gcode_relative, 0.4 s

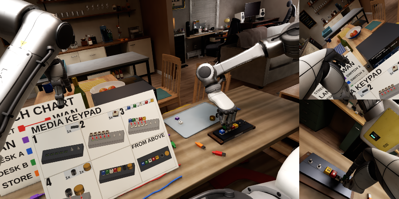R 482 -105 61, 1 -1 -100, -100 -3 -1, 2, tips 16 38 134, 17 64 136, 7 48 68, -11 47 60. L 534 453 333, 0 0 -100, -100 0 0, 104, tips 9 10 133, 25 -112 135, 7 -113 135, -11 -113 131. Base. Camera -8 359 516, 86 -26 -43, -34 -93 -13

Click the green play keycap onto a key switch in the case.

T1 G91 G1 X-0.5 Y0.1 Z-1.3 A0.0 B0.2 C-0.1 S0.3
T2 G91 G1 X-0.3 Y0.3 Z0.0
